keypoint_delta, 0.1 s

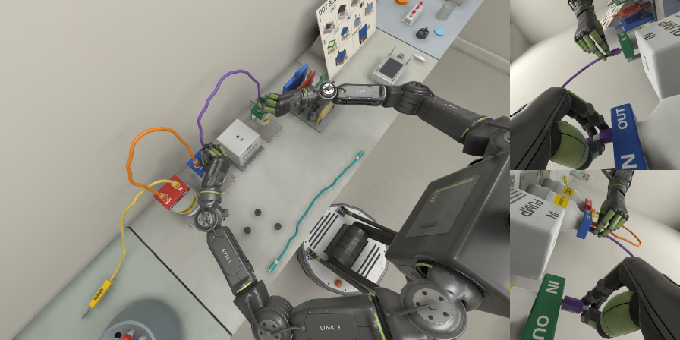R 7 673 498, -90 17 41, -44 -26 -86, 4, tips 16 32 125, 25 49 125, 7 53 127, -10 43 56, -22 42 51. L -161 649 305, -55 16 82, -78 26 -57, 5, tips 11 -35 123, 26 -54 126, 6 -54 125, -10 -43 56, -22 -42 51. Base. Camera 1670, -2 94 34, 100 2 0

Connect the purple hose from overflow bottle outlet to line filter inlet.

R499501501499500495503502503t504543479i492479490m497477487r500500500l500500500 L500515501504503502497505497t509462481i492520491m498520489r500500500l500500500 B500500500
